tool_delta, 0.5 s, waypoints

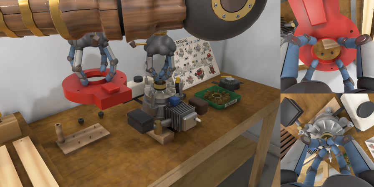R 69 391 938, 0 100 0, 72 0 69, 19, tips 0 -20 176, 19 -6 175, 12 19 176, -21 6 177. L -174 302 760, 0 100 0, -37 0 -93, 91, tips 0 54 178, 56 0 178, 0 -57 178, -55 0 178. Base. Camera 1373, -2 45 89, 100 4 0

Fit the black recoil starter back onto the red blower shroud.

R496559447501500473544t500479502i523505503m489523502r479496502 L500500499500500500485t500478493i461496484m499540484r536495487 B500500500
